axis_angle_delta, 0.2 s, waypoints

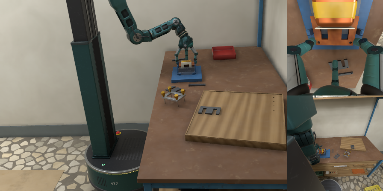R 466 146 68, 0 0 -100, -89 46 0, 95, tips 0 -63 152, 53 30 153, -37 22 152. Base. Camera 622 -1857 774, -20 88 -42, 98 18 -10

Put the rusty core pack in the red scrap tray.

position: 0.0 0.0 0.1; rotation: -0.45 -0.74 0.50 0.1; gripper: 8.3; thumb: 0.0 0.6 0.0; index: -0.6 -0.5 0.0; middle: -0.4 0.2 0.1
base: 0.0 0.0 0.0
